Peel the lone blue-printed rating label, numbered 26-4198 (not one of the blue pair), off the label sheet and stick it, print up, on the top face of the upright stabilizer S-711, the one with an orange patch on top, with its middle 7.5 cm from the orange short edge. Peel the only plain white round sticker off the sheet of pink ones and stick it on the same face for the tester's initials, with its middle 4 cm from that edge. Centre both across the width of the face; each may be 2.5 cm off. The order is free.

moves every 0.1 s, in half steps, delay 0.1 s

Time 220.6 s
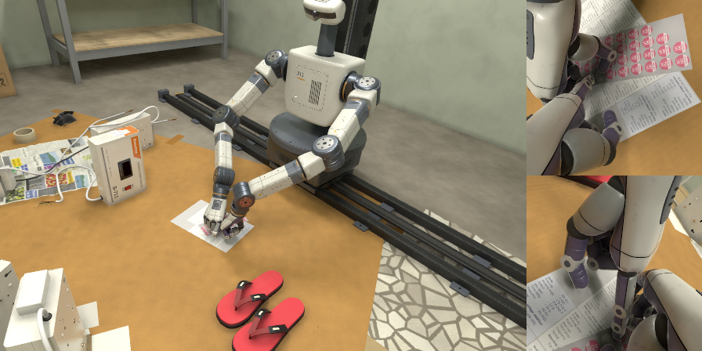C533 R473740509499600495480495402028t516517606i516576608m507543574r490540566l479539560e470666613 L495734496537591481581458460003t533422595i528349586m505460564r490462559l478462555e565643509

Li500512516
Rm499500500 Li500512515
L506506501i499513515
Li499513514
Rt499500500 Li498514514
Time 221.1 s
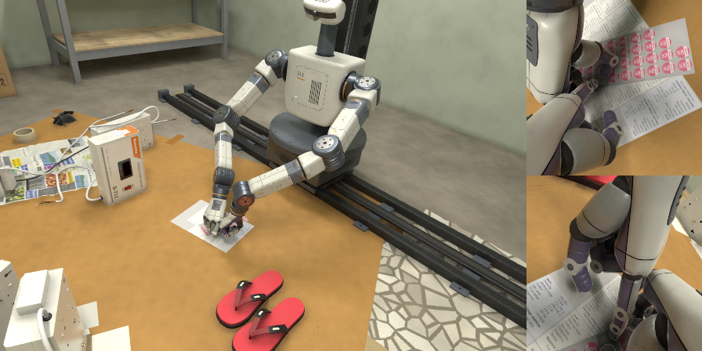C533 R473740509499600495480495402028t517517606i516576608m506543574r490540566l479539560e470665613 L494733497536591481582459459000t533422595i528354594m505460564r490462559l478462555e565643509

Rm501500500
Li498511510
R500504500 Li498509509
R499504498 Li498508507
R499504496 Li498506505
Li498504504
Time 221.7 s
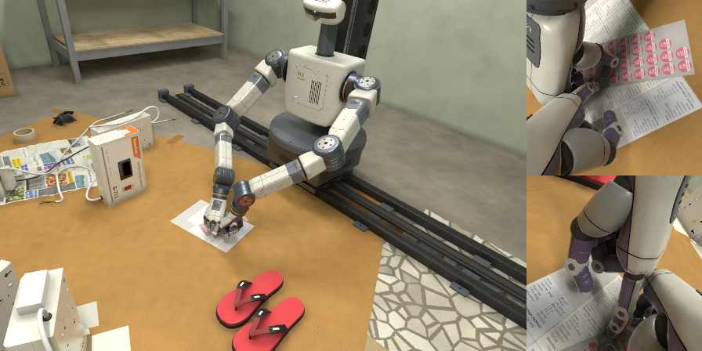C533 R473740508499600495480495402028t516517606i516576608m507543574r490540566l479539560e471666613 L494733497535592482582460459000t533422595i526358599m505460564r490462559l478462555e566643508

Li499503503
Li499502503
Li500503504
L504510499
Rt501500500 Li500505506
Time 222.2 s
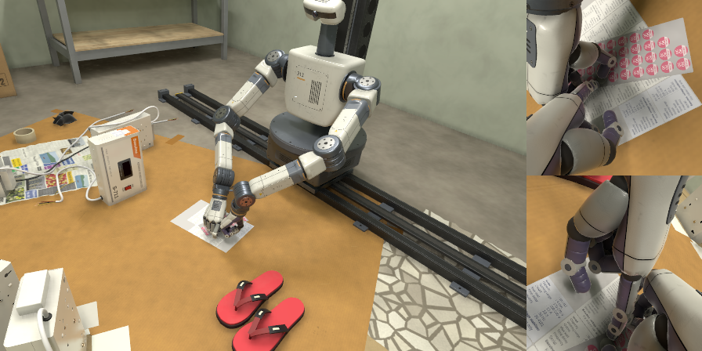C533 R473740508499600495480495402027t516517606i516576608m507543574r490540566l479539560e471665612 L494733496536592482582460459000t533422595i527356596m505460564r490462559l478462555e566643508

hold
Li499506507
Li499506506
Li499503503
Li499501501
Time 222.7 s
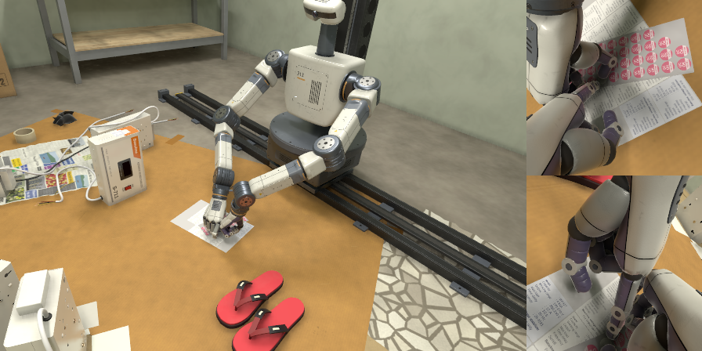C533 R473740508499600495480495402027t516517606i516576608m507543574r490540566l479539560e471665612 L494733496536592482582460459000t533422595i527357597m505460564r490462559l478462555e566643508

Li498502501
hold
Li498503503
Li498504505
Li498505507
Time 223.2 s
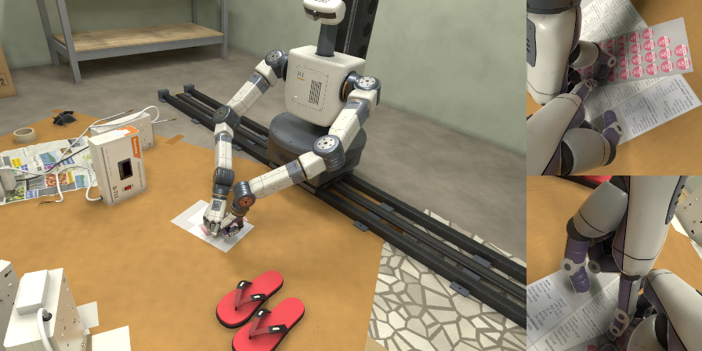C533 R473740508499600495480495402027t516518606i516576608m507543574r490540566l479539560e471665612 L494733496536591481582459459000t533422595i527355595m505460564r490462559l478462555e566643508

R501500502
R502496503 Li499505507
R503498508 Li499506507
R503500508 Li499507507
R502506506 Li499504504
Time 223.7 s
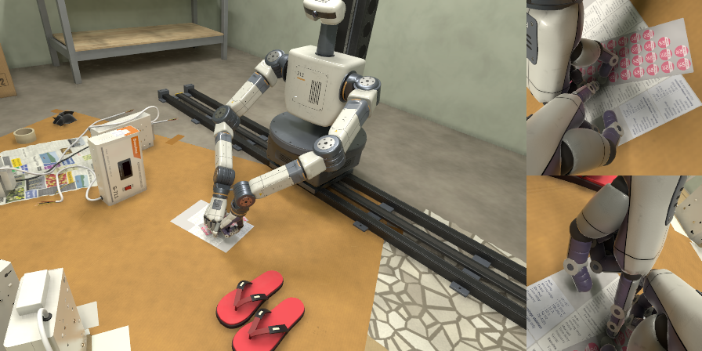C533 R473739509499600495480495402027t516517606i516576608m507543574r490540566l479539560e470666613 L494733496536592482582460459000t533422595i527356597m505460564r490462559l478462555e566643508

R501508502 Li500502501
R501510502
R501510502
Li499504504
Li499505506
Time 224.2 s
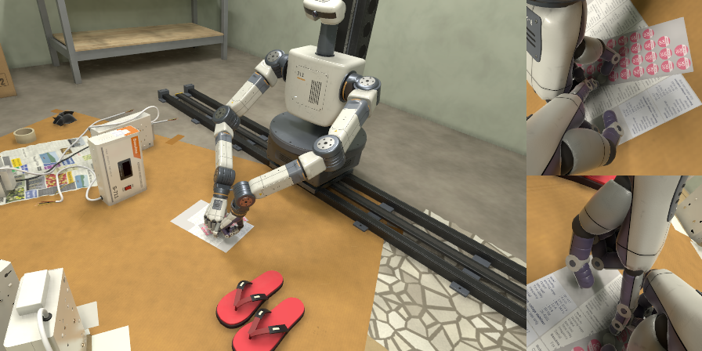C533 R473740509499600495480495402027t516518606i516576608m507543574r490540566l479539560e470666614 L494733496536591481582459459000t533422595i527356595m505460564r490462559l478462555e566643508

Rm499500500 Li499506508
Li499505507
Rt500499500 Li499506507
hold
R500510500
R499512498504500499500m501500500 Li499504504
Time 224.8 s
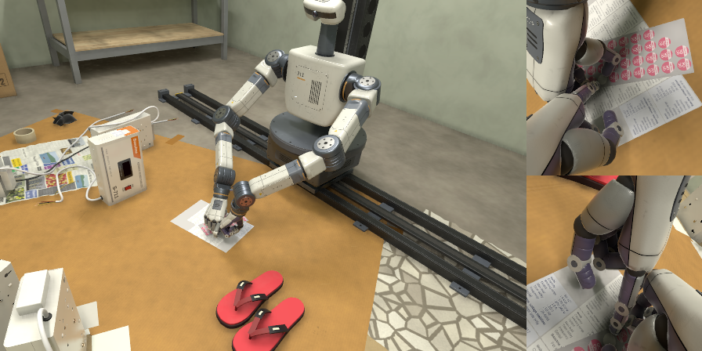C533 R473740509499600495480495402027t516518606i516576608m506543574r490540566l479539560e470666614 L494733496536592482582460459000t533422595i527357597m505460564r490462559l478462555e566643508

R498512497 Li499502502
R497512495 Li499501501
R499512496 Li499502501
R499512496 Li499502501
Li499503503
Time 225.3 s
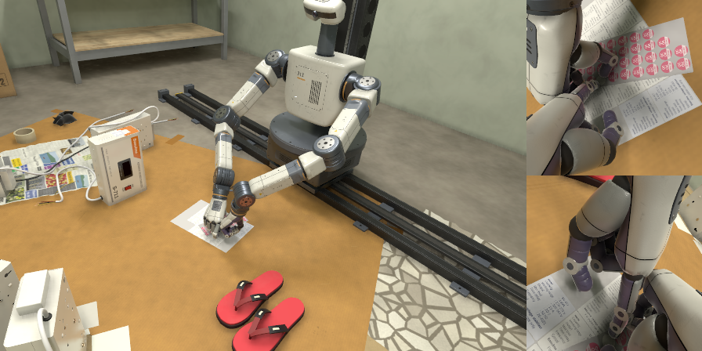C533 R473740508499600497480497402028t516517606i516576608m507543574r490540566l479539560e471665611 L494733496536591481582459459000t533422595i527356595m505460564r490462559l478462555e566643508

R499512498 Li499504505
Li500505507
hold
Rt500501500 Li500505507
Li500506507
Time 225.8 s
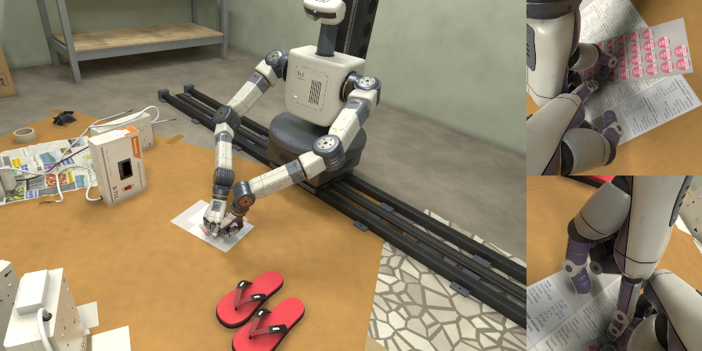C533 R473740508499600497480497402028t516517607i516576608m507543574r490540566l479539560e471665611 L494733496536591481582459459000t533422595i527356596m505460564r490462559l478462555e566643508

Li500507507
R501512502500500500500 Li500504505
Li501502502
Li501501500
R500510500 Li501497495
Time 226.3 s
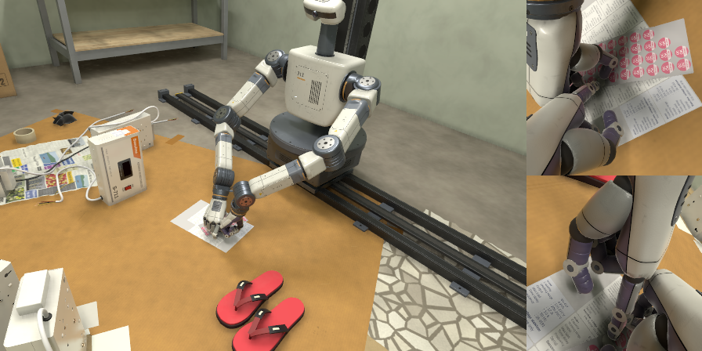C533 R473740508499600497480497402028t516517607i516576608m507543574r490540566l479539560e471665611 L494733496536592482582460459000t533422595i527356597m505460564r490462559l478462555e566643508

R500506500 Li500499497
R500504500 Li500501501
R499502498 Li499504505
R499500498 Li499505507
R499498498 Li498505507
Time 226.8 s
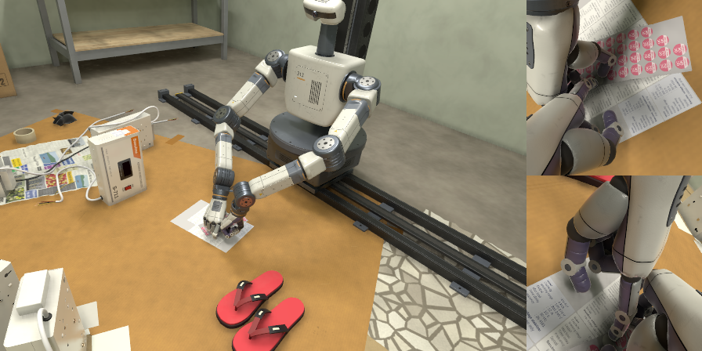C533 R473740508499600498480497402028t516517607i516576608m507543574r490540566l479539560e471665611 L494734496537591481582459460000t533422595i527354593m505460564r490462559l478462555e566643508

R500496497 Li499505507
R500496497 Li499505507
Li499507508
R499500498t500501499 Li499507508
Li501501501
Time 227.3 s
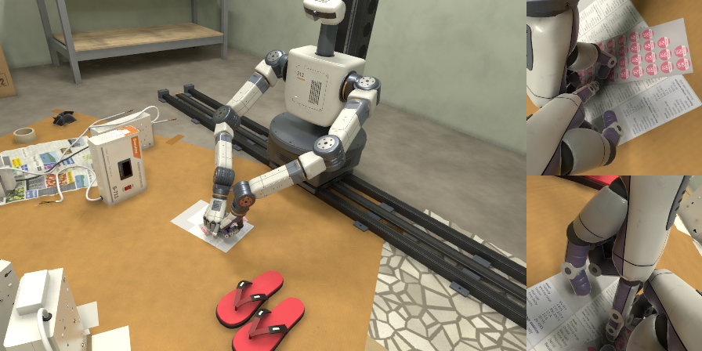C533 R473739508499600497480497402028t516517607i516576608m507543574r490540566l479539560e471665611 L494733496536592482582460459000t533422595i526357597m505460564r490462559l478462555e566642508

Li502495493
hold
Li502495493
Li502495493
Li502495493
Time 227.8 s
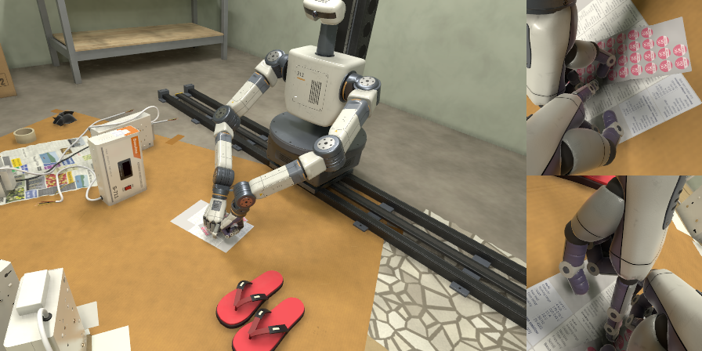C533 R473739507499600497480497402028t516517606i516576608m507543574r490540566l479539560e471665611 L494733496536591482582459460000t533422595i527354594m505460564r490462559l478462555e566643508

Li502496493
Li502498497
Li502500500
Rt499500500 Li501503504
Li500507510
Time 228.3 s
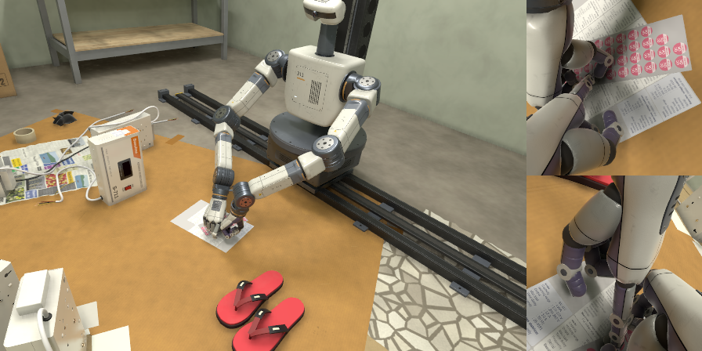C533 R473739507499600497480497402027t516518606i516576608m507543574r490540566l479539560e471665611 L494734496537591481581458460003t533422595i528348585m505460564r490462559l478462555e565643509

Li499512515
Li499513515
R500500500496500501500 Li499513515
R501498502485500503500 Li499513513
R500496503477500506500t500499500 Li500511512
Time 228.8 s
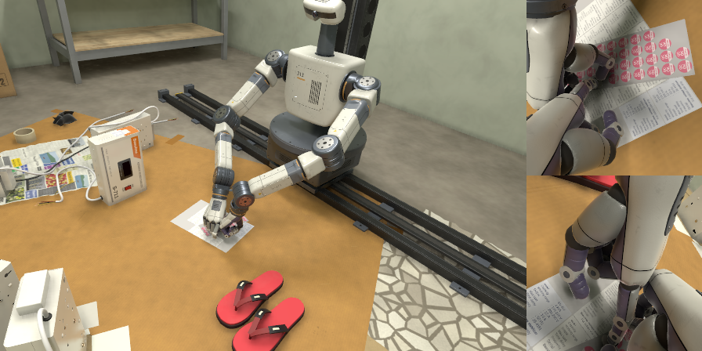C533 R473739507499600496480496402027t516518606i516576608m507543574r490540566l479539560e471665611 L494733497536591481582459460000t533422595i527355594m505460564r490462559l478462555e565643509

R502496503475500506500 Li500510511
R501496502476500505500 Li500508509
R500496500478500503500
R497496500481500504500t500501500
R497498500483500504500t500501500 Li500507507
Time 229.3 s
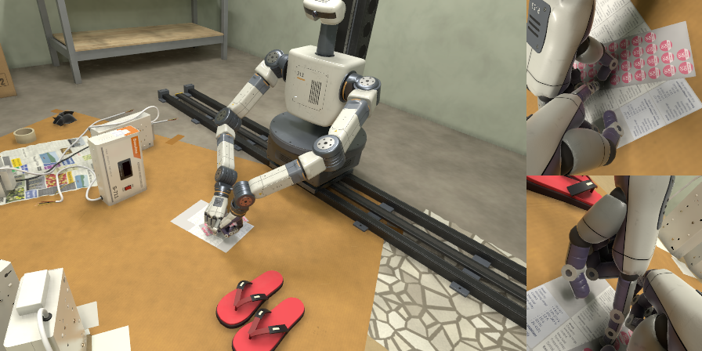C533 R473737507495597476480476405028t516517607i516576608m507543574r490540566l479539560e472671620 L493733497536592482582460459000t533422595i527357598m505460564r490462559l478462555e566643508

R499500498490500502500 Li500506506
Li501504504
R499502498497500500500 Li501504503
Li501503503
Li502504503
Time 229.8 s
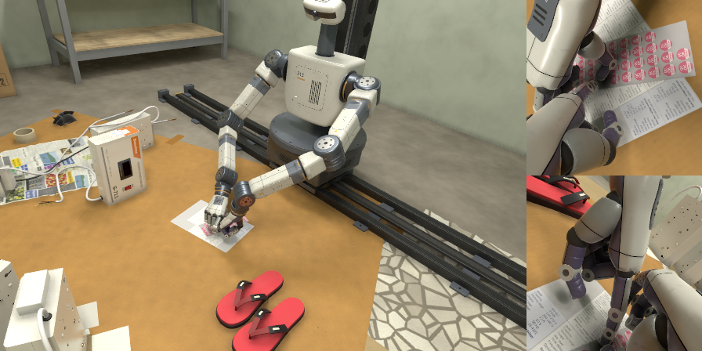C533 R472736507494595468481467407028t516517607i516576608m507543574r490540566l479539560e474675623 L494733496536592482582460459000t533422595i526356596m505460564r490462559l478462555e566643508

Rt500501499 Li502504505
Li502505506
R502502499 Li502505507
Rt499500500 Li502506508
Li502507508
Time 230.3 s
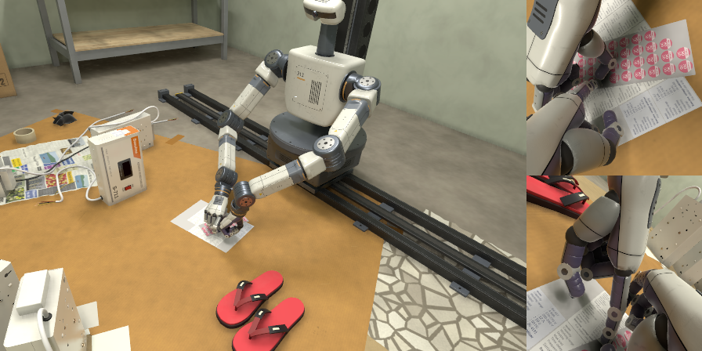C533 R472736507494594468481467408027t517518606i516576608m507543574r490540566l479539560e474675624 L494733496536592482582460460000t533422595i527356596m505460564r490462559l478462555e566643508

Li501507507
Li502499499
Li502495493
hold
Li501495493
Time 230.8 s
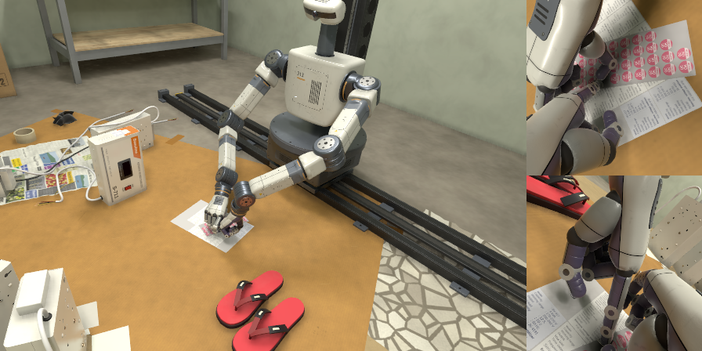C533 R473736506494594468481467407027t516517606i516576608m507543574r490540566l479539560e474675623 L494733496536592482582460460000t533422595i527355596m505460564r490462559l478462555e566643508

Li501495493
Li501495493
Li502497494
Li503499499
Li504501501
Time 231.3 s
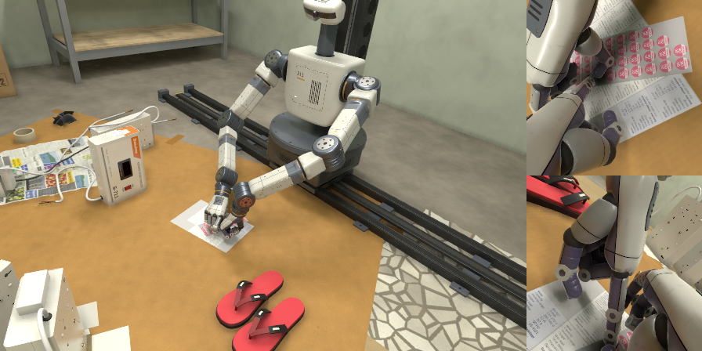C533 R472736507494594468481467407028t516517606i516576608m507543574r490540566l479539560e474675623 L494734496537591481582459460003t533422595i527350587m505460564r490462559l478462555e565643508

Li504504505
Li503510513
Rt501500500 Li502513515
Li500513515
Li499512514
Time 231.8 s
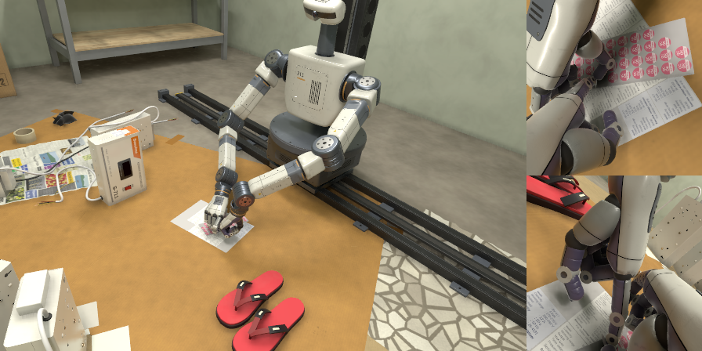C533 R472736506494594468481467407027t516517606i516576608m507543574r490540566l479539560e474675623 L494734497537591481582459460001t533422595i529353591m505460564r490462559l478462555e565643509

Li497509511
Li495508510
Li494510511
Li493511511
Li494506507
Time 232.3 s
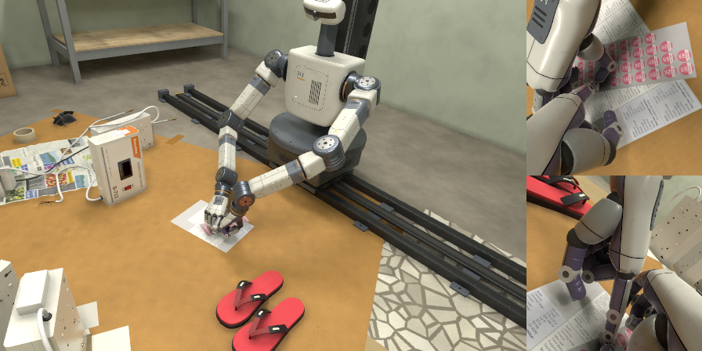C533 R472736506494594468481467407027t517517606i516576608m507543574r490540566l479539560e474675623 L494733497536592482582460459000t533422595i527356596m505460564r490462559l478462555e566643508

Li496503503
Li498500499
Li501495493
Li503495493
Li504495493
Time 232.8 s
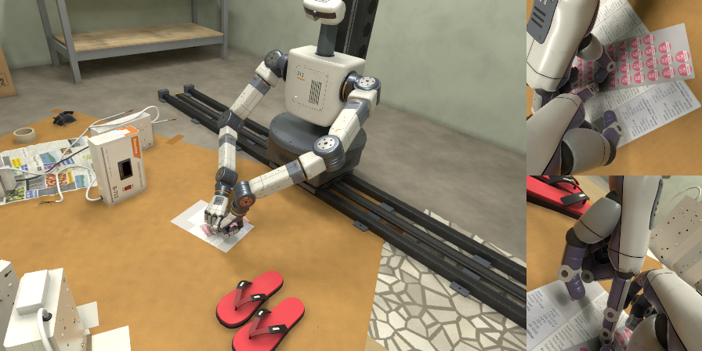C533 R473736506494594468481467407027t517517606i516576608m507543574r490540566l479539560e474675623 L494733497536592482582460458000t533422595i525355595m505460564r490462559l478462555e566643508

Li504496493
Li504496493
Li502498497
Li500501500
Rt499500500 Li497505508
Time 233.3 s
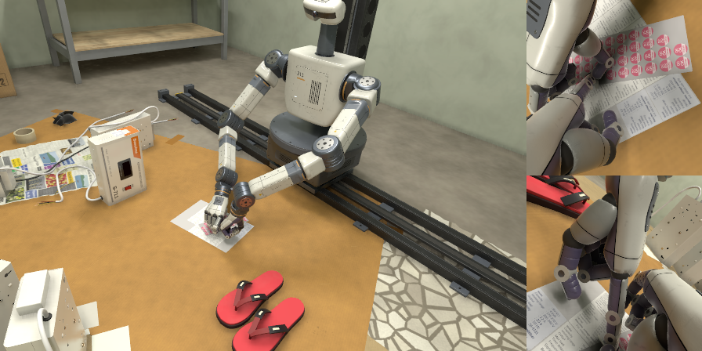C533 R472736506494594468481467407028t517517606i516576608m507543574r490540566l479539560e474675623 L495734496537591481581458460003t533422595i530348585m505460564r490462559l478462555e565643509

Li495512516
Li495512515
Li495512515
Li496513514
Li498513514
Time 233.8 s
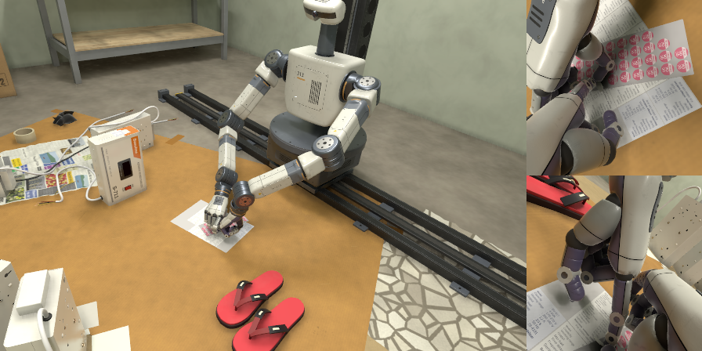C533 R472736506494594468481467407028t516517606i516576608m507543574r490540566l479539560e474675623 L494734497536591481582459459000t533422595i526354593m505460564r490462559l478462555e565643509

Li499514514
Li501514513
Li502512512
Li502511510
L507508495i502509508
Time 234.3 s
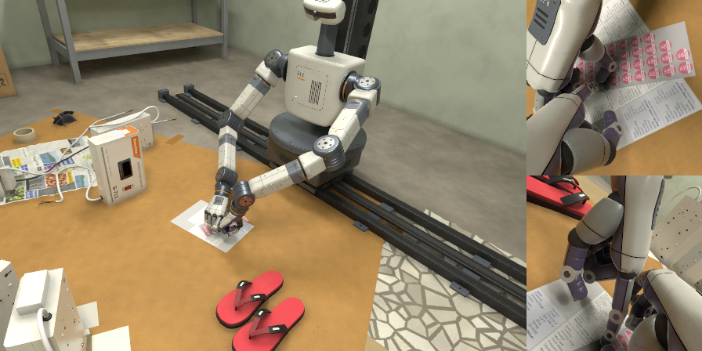C533 R472736506494594468481467407028t516517606i516576608m507543574r490540566l479539560e474675623 L493733497535592482582460459000t533422595i526358599m505460564r490462559l478462555e566643508

L503502493i502506505
L499496491i501504503
L498490490i499500500
L499482488i496496496
L502472489i495494494
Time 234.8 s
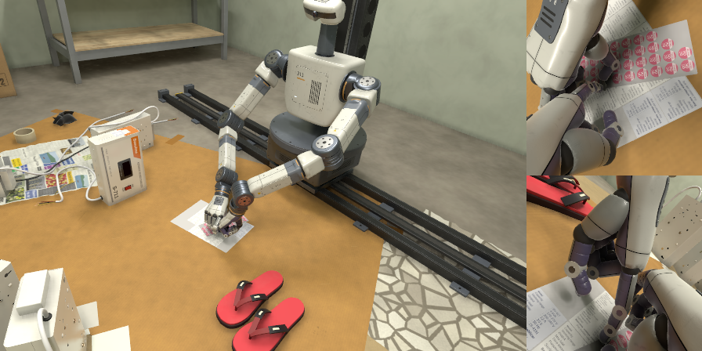C533 R473737506494594468481467407028t516517606i516576608m507543574r490540566l479539560e474675623 L493732496537591482582459459000t533422595i529361601m505460564r490462559l478462555e564642509

L509462489i499496496
L518454487i501499499e525462470
L519460489i502501501e525468473
L513478494
hold
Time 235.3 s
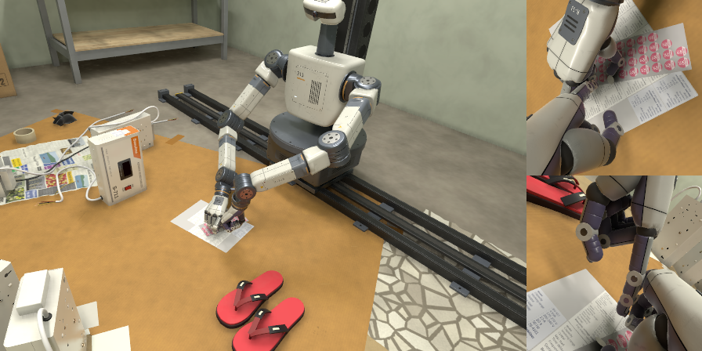C533 R473736506494594468481467407028t516517606i516576608m507543574r490540566l479539560e474675623 L496723492538590480581457460000t533422595i526356596m505460564r490462559l478462555e569635503

hold
hold
L500500500
L498504501
L495526503
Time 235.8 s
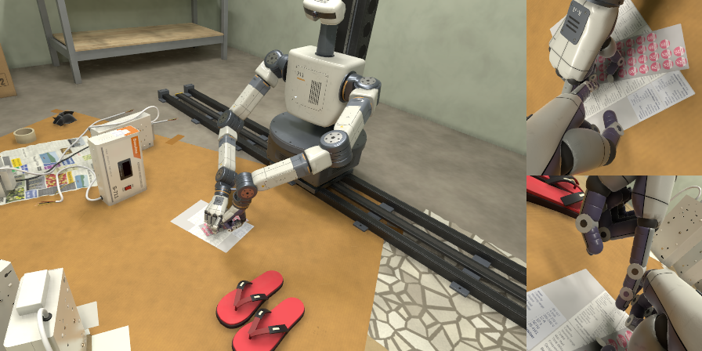C533 R472736506494594468481467407028t516517606i516576608m507543574r490540566l479539560e474675623 L496722492538590481581457460000t533422595i527357597m505460564r490462559l478462555e569635503

L491546509
L491548509
L495534506
L498522504
L500514503
